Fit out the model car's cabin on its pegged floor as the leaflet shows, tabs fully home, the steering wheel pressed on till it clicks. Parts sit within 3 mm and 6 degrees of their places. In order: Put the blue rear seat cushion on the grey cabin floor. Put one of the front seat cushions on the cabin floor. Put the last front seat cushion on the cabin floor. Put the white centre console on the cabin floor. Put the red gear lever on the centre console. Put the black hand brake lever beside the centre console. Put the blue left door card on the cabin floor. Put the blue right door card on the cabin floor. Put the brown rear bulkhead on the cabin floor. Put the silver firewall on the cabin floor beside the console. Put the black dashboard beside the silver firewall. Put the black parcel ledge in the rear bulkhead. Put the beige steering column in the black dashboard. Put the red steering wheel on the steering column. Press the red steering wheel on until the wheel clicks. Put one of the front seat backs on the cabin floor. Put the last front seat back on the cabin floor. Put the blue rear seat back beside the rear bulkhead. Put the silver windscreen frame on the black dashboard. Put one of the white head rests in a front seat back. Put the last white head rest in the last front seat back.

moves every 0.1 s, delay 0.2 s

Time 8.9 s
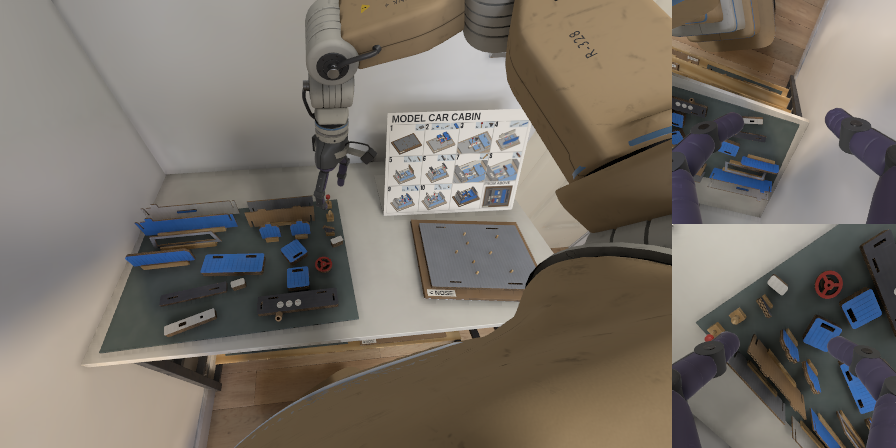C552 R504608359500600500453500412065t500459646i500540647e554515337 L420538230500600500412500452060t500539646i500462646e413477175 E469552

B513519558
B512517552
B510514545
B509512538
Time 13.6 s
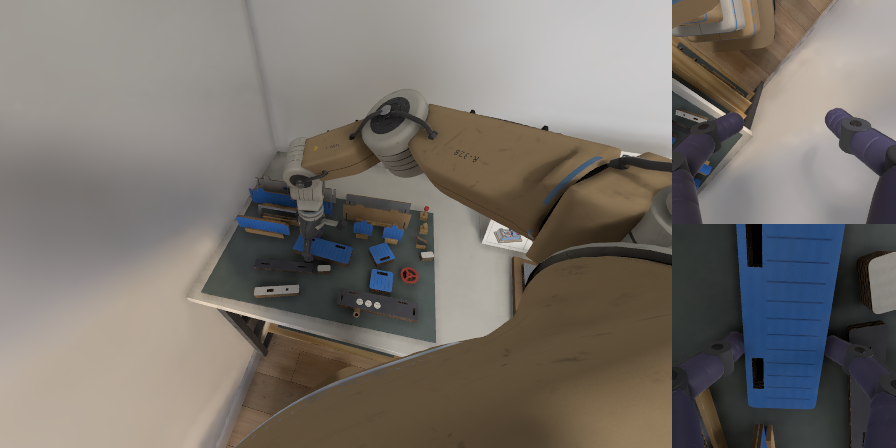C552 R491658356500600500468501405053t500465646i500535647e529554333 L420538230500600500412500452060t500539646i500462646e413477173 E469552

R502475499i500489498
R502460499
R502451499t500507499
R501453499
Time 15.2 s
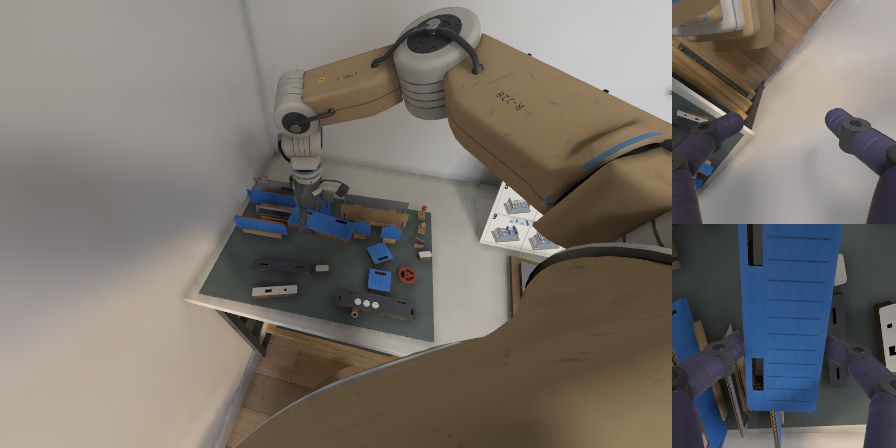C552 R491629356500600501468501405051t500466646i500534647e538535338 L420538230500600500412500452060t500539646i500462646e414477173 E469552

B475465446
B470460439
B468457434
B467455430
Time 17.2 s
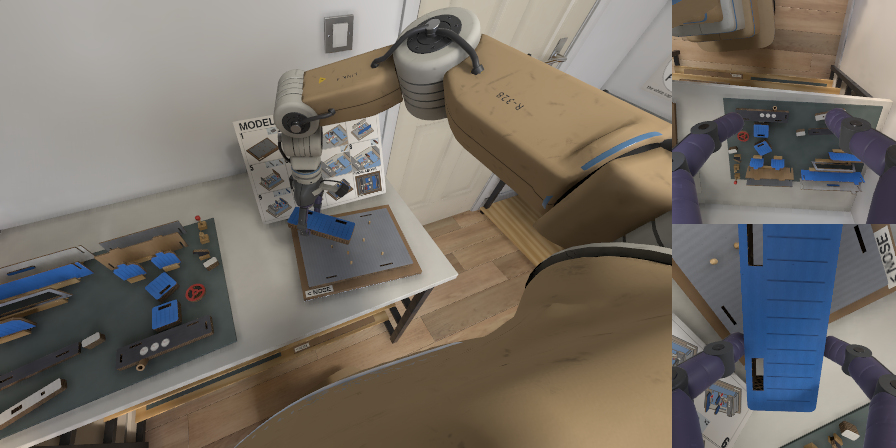C552 R491629356500600500468500405051t500466646i500534647e537535338 L420538230500600500412500452060t500539646i500462646e413477173 E469552

R511501502500507500500
R524504506499515500500
R539508510499524500500
R550511513498532499500
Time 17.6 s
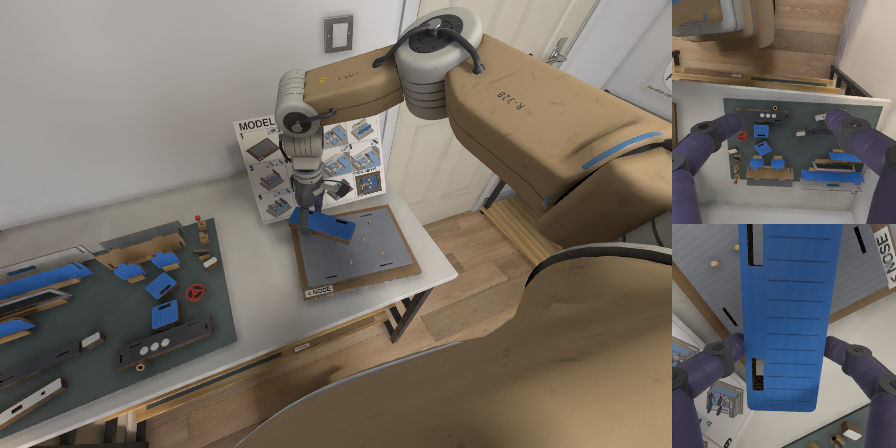C552 R493629356500600501465501406051t500466646i500534647e538535339 L420538230500600500412500452060t500539646i500462646e413477173 E469552

R556511515498536499500
R558512516498537499500
R554512515498536498500
R551515513498534498500
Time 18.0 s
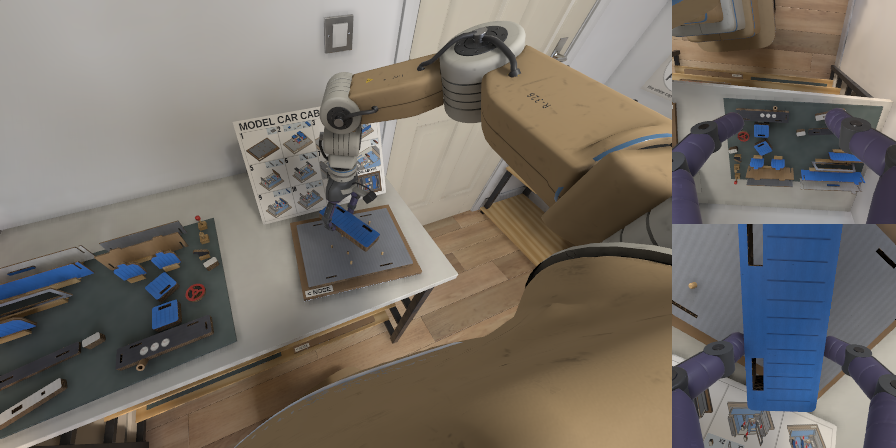C552 R513634362501600498427499431051t500466646i500534647e555539343 L420538230500600500412500452060t500539646i500462646e413477173 E469552

R535520509500523498500
R519524505500512499500
R509520502500506499500e497509498
R502513499
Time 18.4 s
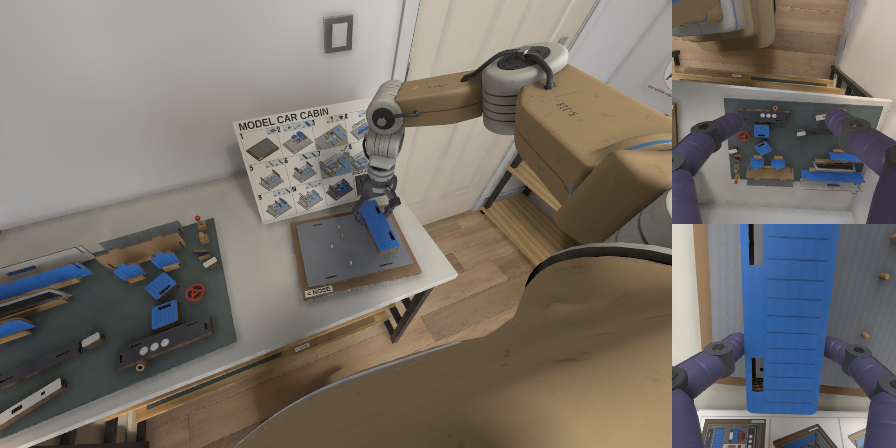C552 R532641367501600495404500472051t500466646i500534647e569545343 L419538230500600500412500452060t500539646i500462646e412477173 E469552

R499506498
R500501498
hold
hold
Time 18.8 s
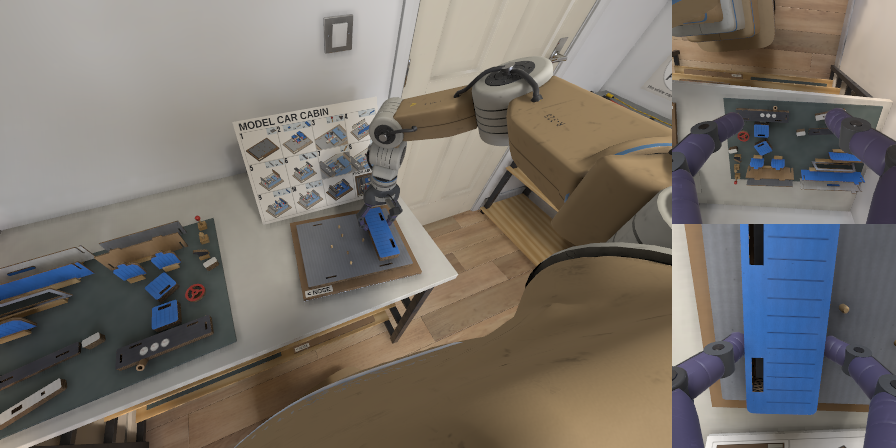C552 R535648368502600495403501477051t500466646i500534647e568548343 L420538230500600500412500452060t500539646i500462646e412477173 E469552

hold
hold
R500500500
R500501500500500501500
R500502499
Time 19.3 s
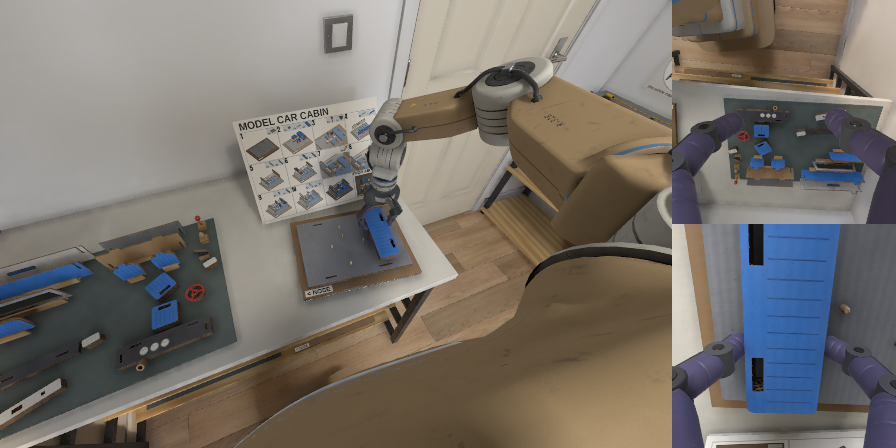C552 R535648368502600495403501477051t500466646i500534647e568548343 L419538230500600500412500452060t500539646i500462646e412477173 E469552

R500503499
R500503498
R501503499
R501504499
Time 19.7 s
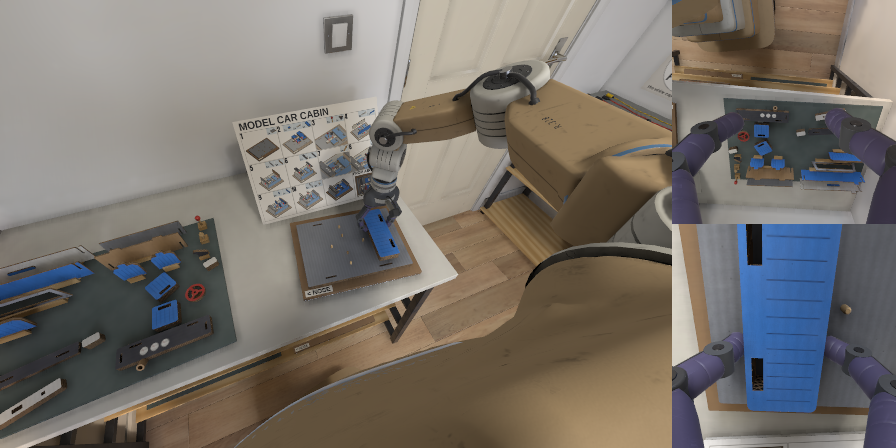C552 R535650368501600495403500477051t500466646i500534646e567549343 L419538230500600500412500452060t500539646i500462646e412477173 E469552

R500504499
R500503499
hold
R501498499
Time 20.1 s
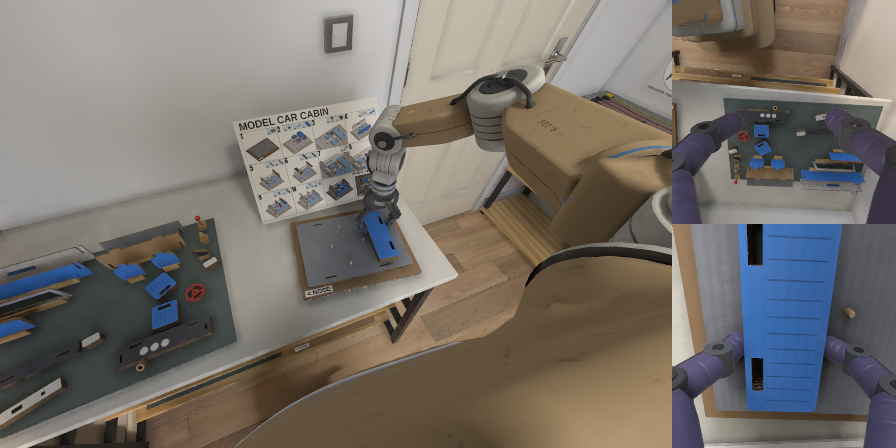C552 R535652368501600495403500477051t500466646i500534646e567550342 L419538230500600500412500452060t500539646i500462646e412477173 E469552

hold
hold
hold
hold
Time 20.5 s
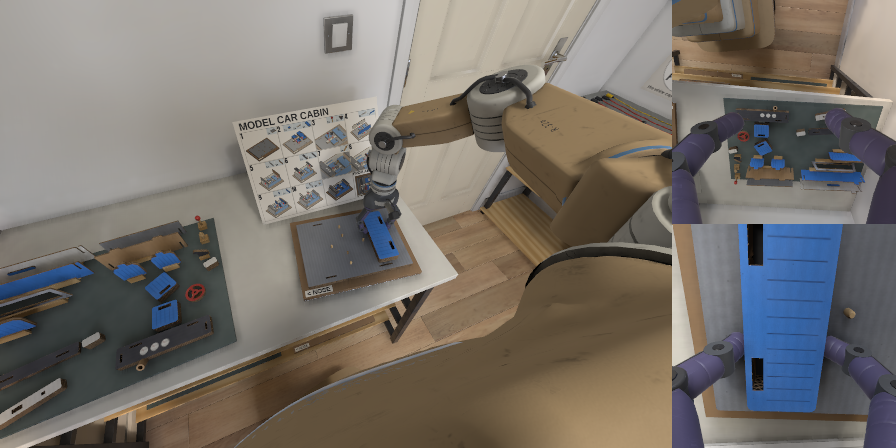C552 R535652368501600495403500477051t500466646i500534646e567550342 L419538230500600500412500452060t500539646i500462646e412477173 E469552

hold
Rt500505499i500493499
Rt500501500i500498500
Rt500498500i500501500
Rt500496500i500503500
Rt500493500i500506500
Rt500492500i500509500
Ri500506500
R500499499t500498500i500503500
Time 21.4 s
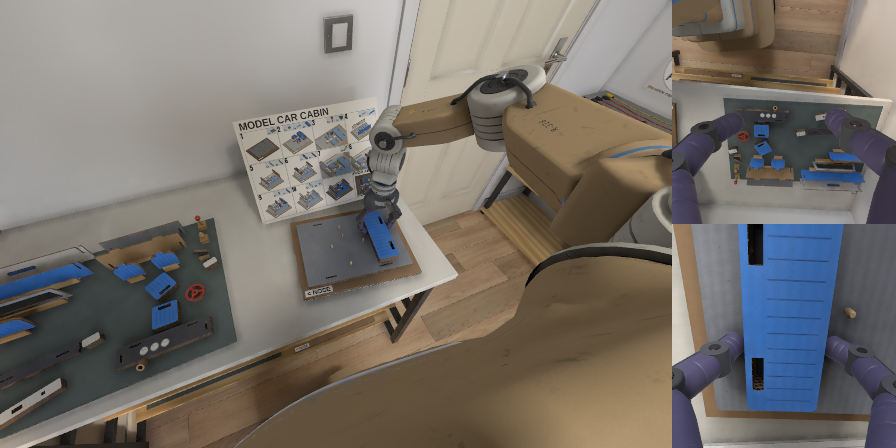C552 R535652368501600495403500477058t500462646i500537647e567550342 L419538230500600500412500452060t500539646i500462646e412477173 E469552

R500496499
R500489499
R501481499
R501477499
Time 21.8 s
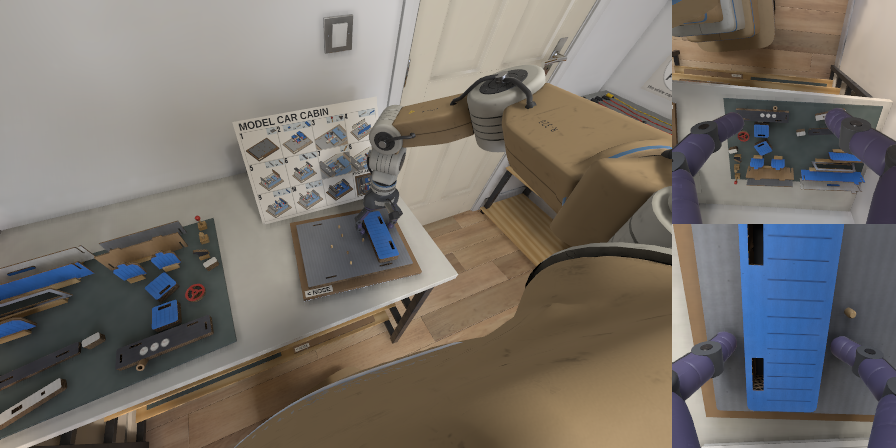C552 R535652368501600495403500477069t500457646i500543647e567550342 L420538230500600500412500452060t500539646i500462646e412477173 E469552

R500476499
R500482498
R500488498
hold
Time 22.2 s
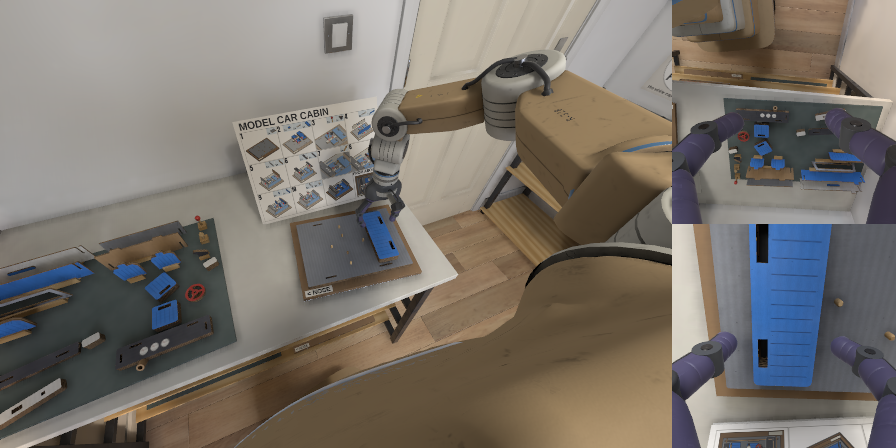C552 R535643368501600495403500477069t500457646i500543647e570545343 L420538230500600500412500452060t500539646i500462646e412477173 E469552

hold
hold
B501501502
B503507510
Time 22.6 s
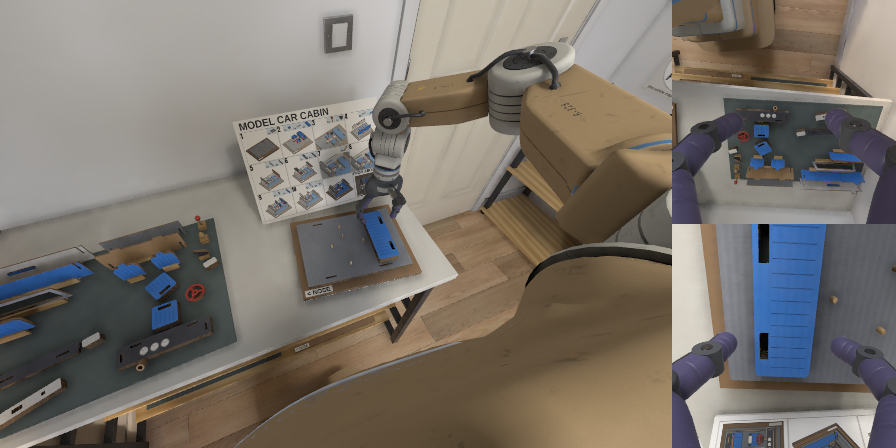C552 R535640368501600495403500477069t500457646i500543647e571544343 L419538230500600500412500452060t500539646i500462646e412477173 E469552

B506516523
B510526538
B514535551
B516542560
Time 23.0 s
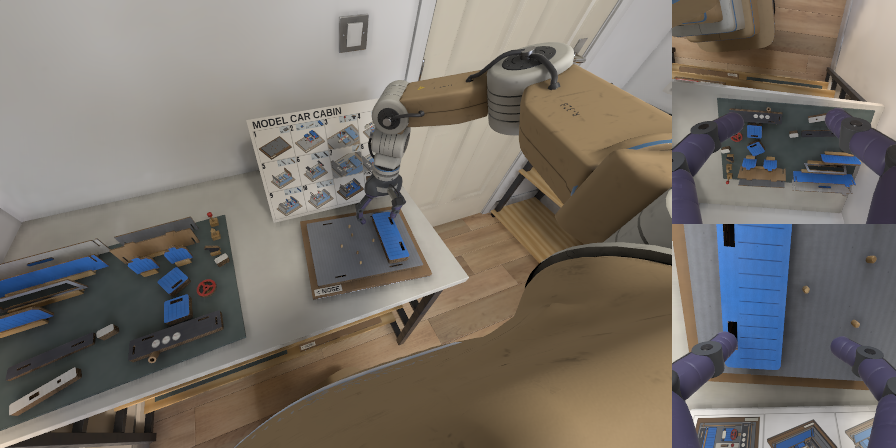C552 R534641368501600495403499477069t500457646i500543647e572544342 L419537230500600500412500452060t500539646i500462646e411477174 E469552

B517546566
B518549571
B519551573
B518548568
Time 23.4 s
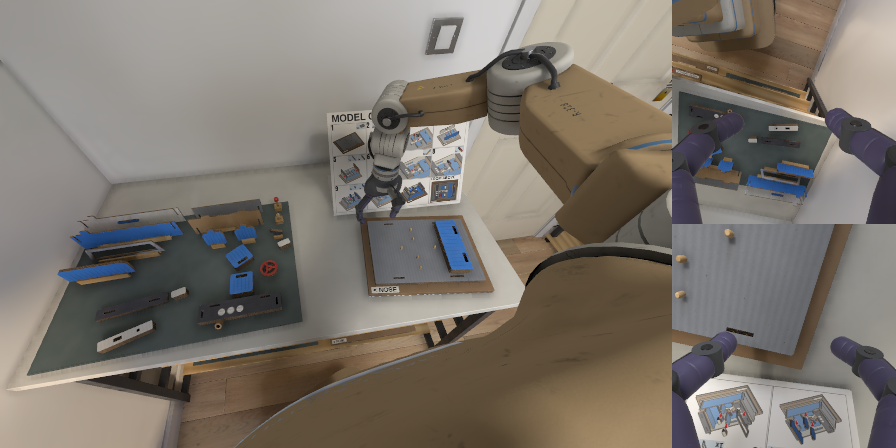C552 R535640368501600495403500477069t500457646i500543647e577544341 L419538230500600500412500452060t500539646i500462646e414477175 E469552

B516543561
B514536553
B511528541
B508519528
